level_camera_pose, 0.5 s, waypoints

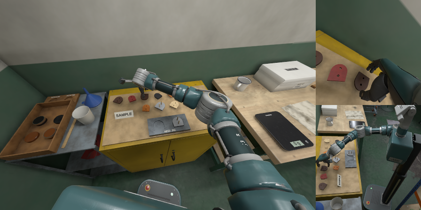R -94 497 508, 0 100 0, -3 0 100, 63, tips 15 9 125, 24 87 125, 6 86 125, -10 40 65, -21 39 59. Base. Head 12 51. Camera 557, 0 78 63, 100 0 0
R477624377500600500497500600063t500500500i500500500m500500500r500500500l500500500 B500500500 E500500

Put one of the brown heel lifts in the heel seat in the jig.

R476632377500600500496500600060t500502500i500496500m500496501r500499501
